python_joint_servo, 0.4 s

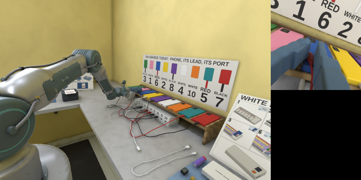R joints -67 70 67 -123 64 -41, 538 704 131, 95 30 1, 30 -95 10, 11. Torso joints 143. Base. Camera 275 -291 426, 21 94 -28, 98 -21 4
arm.servo_j([-1.163, 1.214, 1.162, -2.139, 1.109, -0.718])
arm.gripper.move(0.011)
torso.move(0.143)
base.move(0.000, 0.000, 0.000)

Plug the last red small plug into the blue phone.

arm.servo_j([-1.166, 1.224, 1.148, -2.134, 1.107, -0.725])
arm.gripper.move(0.014)
